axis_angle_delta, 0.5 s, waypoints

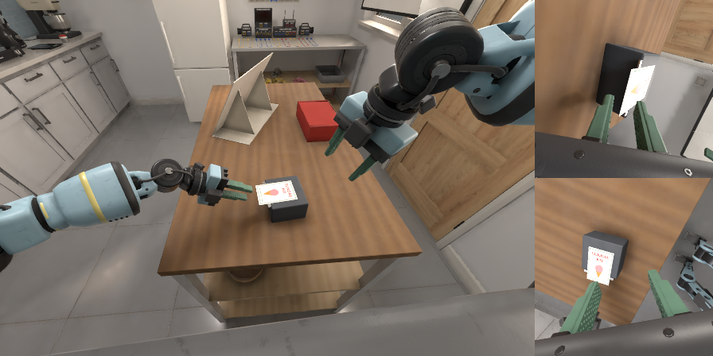R 428 -195 270, 21 15 -97, -84 -47 -25, 60. L 517 13 94, 6 -86 -50, 4 -50 87, 27. Base. Head -7 46. Camera 148 -9 534, 69 -8 -72, -11 -99 0

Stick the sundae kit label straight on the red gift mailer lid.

right position: 0.0 0.0 0.0
left position: 0.2 -3.3 -1.0; rotation: 0.66 -0.19 0.72 0.1
base: 0.0 0.0 0.0
